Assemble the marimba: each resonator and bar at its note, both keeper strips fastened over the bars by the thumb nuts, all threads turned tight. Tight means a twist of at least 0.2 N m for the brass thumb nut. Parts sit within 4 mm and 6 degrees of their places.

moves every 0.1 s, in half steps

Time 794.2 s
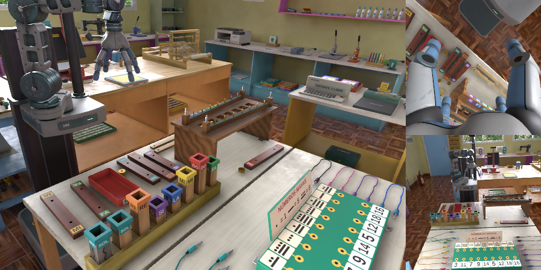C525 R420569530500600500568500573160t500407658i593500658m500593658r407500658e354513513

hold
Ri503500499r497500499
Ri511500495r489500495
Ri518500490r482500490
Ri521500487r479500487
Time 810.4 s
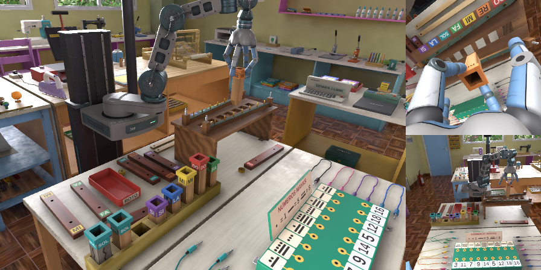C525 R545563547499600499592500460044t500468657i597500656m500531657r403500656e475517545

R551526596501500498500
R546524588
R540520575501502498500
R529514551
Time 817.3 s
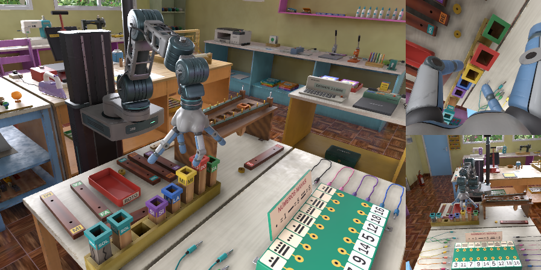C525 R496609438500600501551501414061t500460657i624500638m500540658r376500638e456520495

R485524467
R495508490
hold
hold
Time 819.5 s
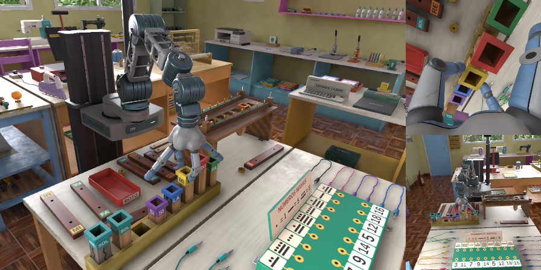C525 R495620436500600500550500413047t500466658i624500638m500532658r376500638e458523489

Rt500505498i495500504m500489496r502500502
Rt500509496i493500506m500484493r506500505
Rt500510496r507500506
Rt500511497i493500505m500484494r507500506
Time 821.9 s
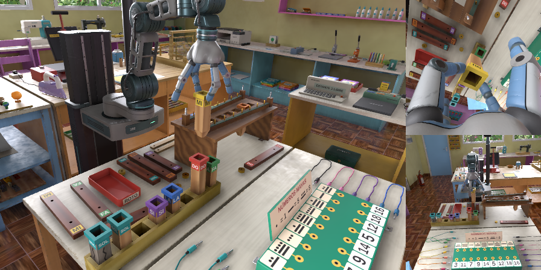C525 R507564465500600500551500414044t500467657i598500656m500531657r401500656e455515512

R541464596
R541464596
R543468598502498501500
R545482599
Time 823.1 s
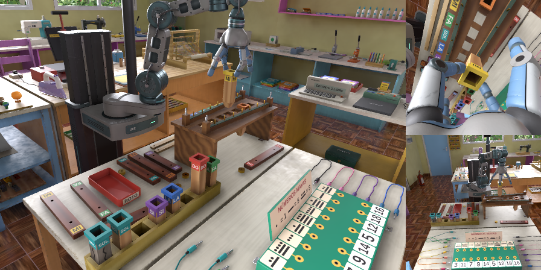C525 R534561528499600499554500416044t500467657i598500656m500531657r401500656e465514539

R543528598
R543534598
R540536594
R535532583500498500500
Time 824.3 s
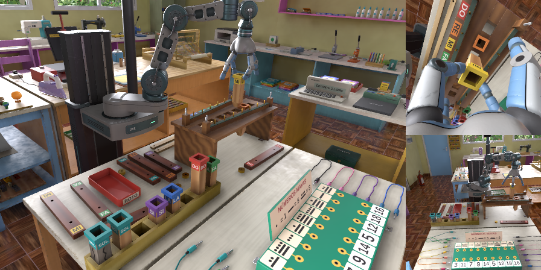C525 R546572558500600500556500417044t500467657i598500656m500531657r401500656e476517551

R499514497
R500530496500498500500
R500542496e496498488
R501548498
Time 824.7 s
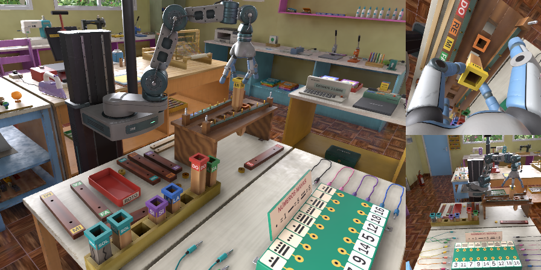C525 R547577557499600500556500417044t500467657i598500656m500531657r401500656e475517550

R498554499
R500560500
R500572500
R501584498
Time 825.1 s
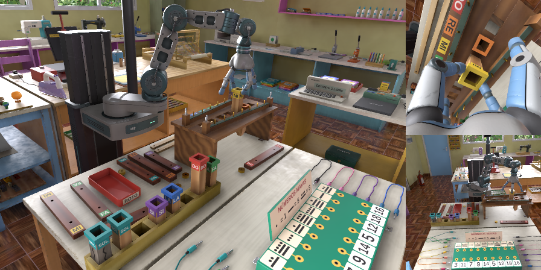C525 R547590557499600500556500417044t500467657i598500656m500530657r401500656e476517549

R500588500
R500582500
R500562500
R500538500
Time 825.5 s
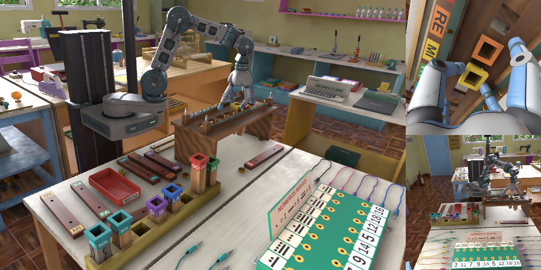C525 R547607557499600500556500417044t500467657i598500656m500530657r401500656e480518549

R498518499
hold
hold
hold
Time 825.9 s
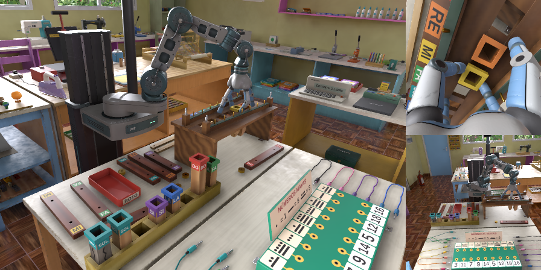C525 R547609557500600500556500417044t500467657i598500656m500530657r401500656e480518549

Rt500507498m500488496r499500499
Rt500503499m500496499r499500500
Rt500499500m500501500r500500501
Rt500497500m500503500r501500500
Rt500496500m500504500r501500500
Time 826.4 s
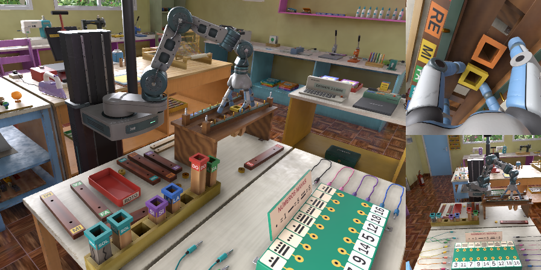C525 R547609557500600500556500417048t500465657i598500656m500532658r400500656e480518549

Rr501500500
Rt500499500
Rt500501500
hold
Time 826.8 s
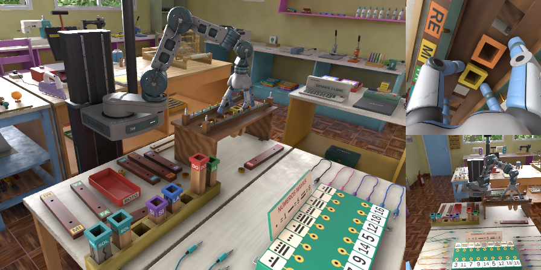C525 R547609557500600500556500417052t500463657i598500656m500535658r401500656e480518549

hold
R497462489t500497500i512500494m500505500r488500493
R493426474500502500500i518500490r483500489
R482418449i520500487r485500490
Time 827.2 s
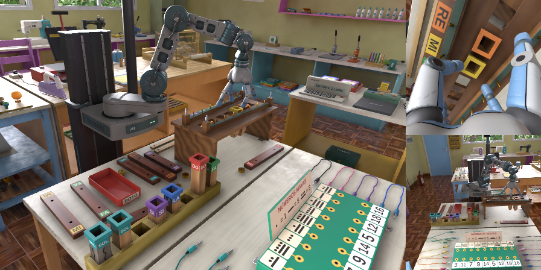C525 R546600554500600500556500417059t500461657i610500649m500539658r389500649e477517548

R476432426500504500500i515500489r488500491
R470454408500506500500i510500492r490500492
R465470398500506500500r492500493
R462478394499504502500i503500497
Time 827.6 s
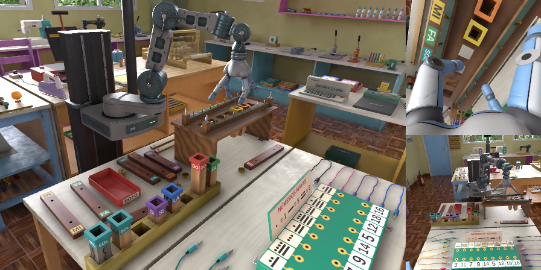C525 R539591534501600500553500415060t500461657i622500640m500540658r378500640e468515540

R465480393499504502500i502500498
R467480394500506500500
R465482393500506500500
R462488394499506502500
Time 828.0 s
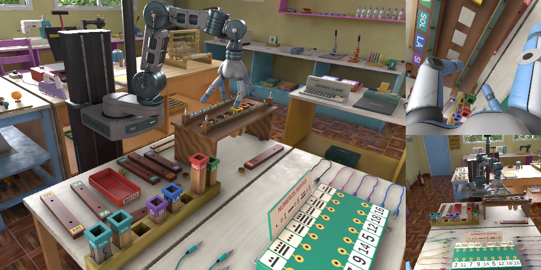C525 R532587512500600500550500413060t500461657i624500638m500540658r377500638e463514532

R465496393499506502500
R465506393
R464512392500504500500
R462514394500506500500
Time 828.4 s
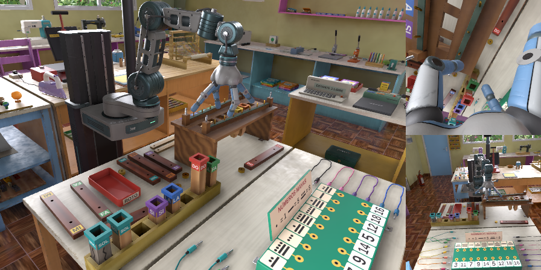C525 R524588489500600501547501412060t500461657i624500638m500540658r376500638e461514523

R465520398498506499500
R471542407498506499500
R474564418
R476582429499504502500
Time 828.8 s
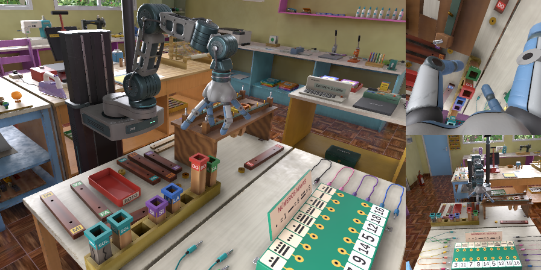C525 R518598470500600501544500410060t500461657i624500638m500540658r376500638e462516513

R478586437
R482578446498502499500
R484564457498502499500
R492536476
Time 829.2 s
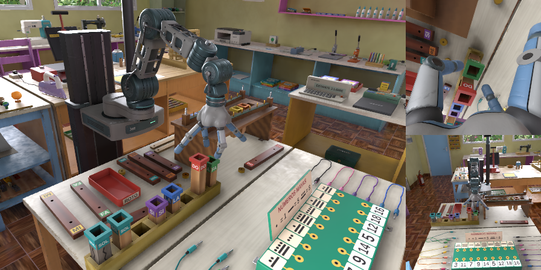C525 R515613460500600500542501409060t500461657i624500638m500540658r376500638e465520504

R498512492
R500500500
hold
hold
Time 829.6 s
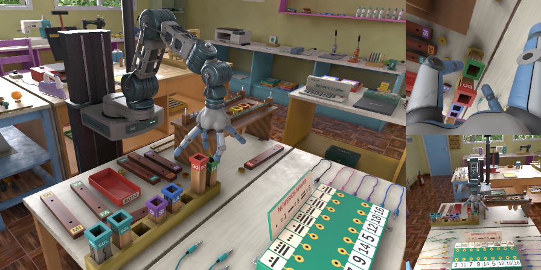C525 R514614459500600500542500409060t500461657i624500638m500540658r376500638e465520503

R501512503
R499526502
R499534502
R500532500
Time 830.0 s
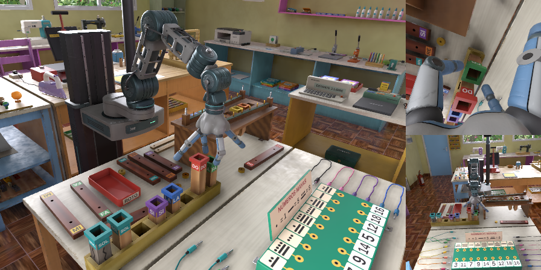C525 R514619459500600500542500409060t500461657i624500638m500540658r376500638e466521502

R500528500
R500522500
R500512500
hold
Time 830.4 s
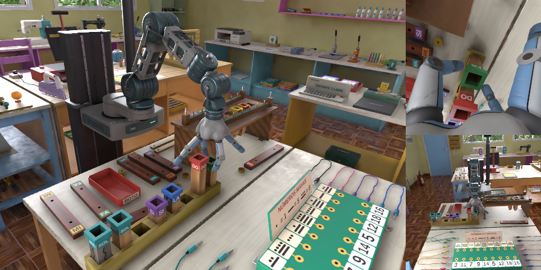C525 R515623459500600500542500409060t500461657i624500638m500540658r376500638e468522501

hold
Rt500504500m500494499
hold
Rt500504500m500495500
Rt500504500m500496500
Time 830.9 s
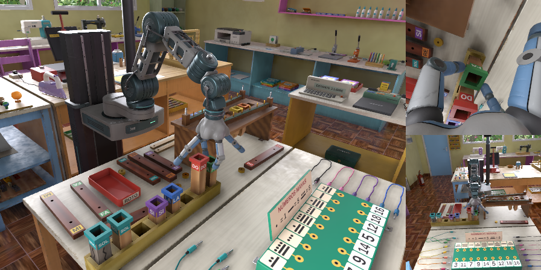C525 R515623459500600500542500409051t500465657i624500638m500535657r376500638e468522501

Rt500504500m500496500
Rt500504500m500495500
Rt500501499m500496499
Rt500505498i498500502m500491497r503500503
Rt500509496i494500505m500485494r506500505
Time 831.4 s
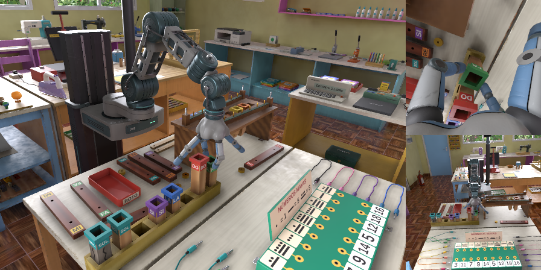C525 R515623459500600500542500409047t500467657i624500639m500533658r377500639e468522501

Ri493500506m500485494r507500506
Rt500510497i493500506m500485494r507500505
Ri493500505r507500505
Ri493500505r507500505
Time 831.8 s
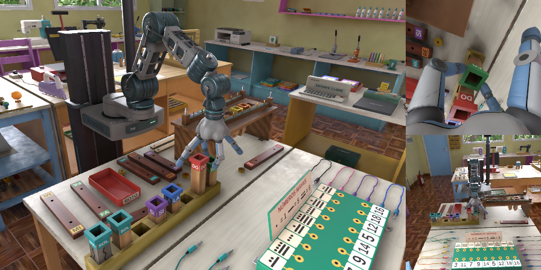C525 R515623459500600500542500409045t500468657i615500646m500532657r385500645e468522501

Ri493500505r507500505
Ri493500505r507500505
Ri493500505r507500504
R499484502i496500502r507500504
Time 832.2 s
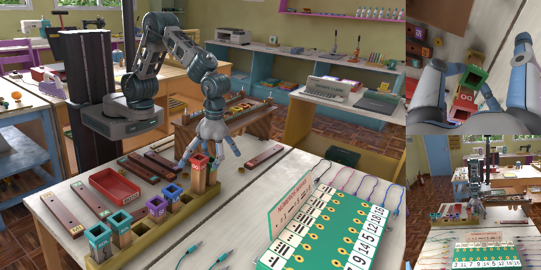C525 R515623459500600500542500409045t500468657i607500652m500532657r393500651e468522501

R499456502i499500500r508500504
R500426504i503500498r507500504
R502402508500500500500i501500499
R505392515i498500501
